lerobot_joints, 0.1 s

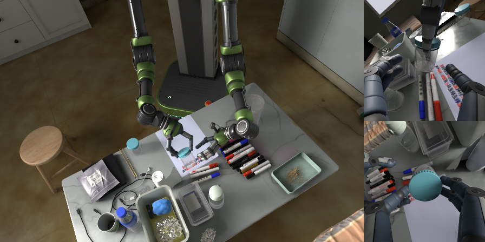R joints -22 29 63 62 -71 64, 658 153 143, 40 47 -78, 47 -84 -27, 52, tips 0 -33 145, 12 36 146, -12 35 146. L joints 22 20 69 49 -106 -31, 638 222 132, 62 -71 -33, -73 -37 -57, 82, tips 0 50 146, 12 -49 147, -12 -49 146. Torso joints 310. Camera 1139 417 1176, -51 -25 -82, -29 95 -12
{"right_j1.pos": -21.8, "right_j2.pos": 29.2, "right_j3.pos": 63.5, "right_j4.pos": 62.1, "right_j5.pos": -71.3, "right_j6.pos": 63.7, "right_grip.pos": 41, "right_thumb_x.pos": 0.0, "right_thumb_y.pos": -33.3, "right_thumb_z.pos": 144.6, "right_index_x.pos": 11.5, "right_index_y.pos": 36.0, "right_index_z.pos": 146.3, "right_middle_x.pos": -11.5, "right_middle_y.pos": 34.6, "right_middle_z.pos": 146.3, "left_j1.pos": 21.5, "left_j2.pos": 19.8, "left_j3.pos": 69.5, "left_j4.pos": 49.3, "left_j5.pos": -105.6, "left_j6.pos": -30.8, "left_grip.pos": 65, "left_thumb_x.pos": 0.0, "left_thumb_y.pos": 49.9, "left_thumb_z.pos": 145.8, "left_index_x.pos": 11.5, "left_index_y.pos": -48.9, "left_index_z.pos": 146.7, "left_middle_x.pos": -11.5, "left_middle_y.pos": -49.3, "left_middle_z.pos": 146.3, "t1.pos": 309.6}

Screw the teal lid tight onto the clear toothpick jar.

{"right_j1.pos": -23.9, "right_j2.pos": 23.7, "right_j3.pos": 72.9, "right_j4.pos": 57.1, "right_j5.pos": -70.9, "right_j6.pos": 71.0, "right_grip.pos": 29, "right_thumb_x.pos": 0.0, "right_thumb_y.pos": -4.3, "right_thumb_z.pos": 135.6, "right_index_x.pos": 11.5, "right_index_y.pos": 9.0, "right_index_z.pos": 139.3, "right_middle_x.pos": -11.5, "right_middle_y.pos": 8.6, "right_middle_z.pos": 139.3, "left_j1.pos": 25.3, "left_j2.pos": 12.4, "left_j3.pos": 83.7, "left_j4.pos": 55.5, "left_j5.pos": -109.0, "left_j6.pos": -18.0, "left_grip.pos": 65, "left_thumb_x.pos": 0.0, "left_thumb_y.pos": 49.8, "left_thumb_z.pos": 145.9, "left_index_x.pos": 11.5, "left_index_y.pos": -49.9, "left_index_z.pos": 146.6, "left_middle_x.pos": -11.5, "left_middle_y.pos": -49.5, "left_middle_z.pos": 146.3, "t1.pos": 309.6}
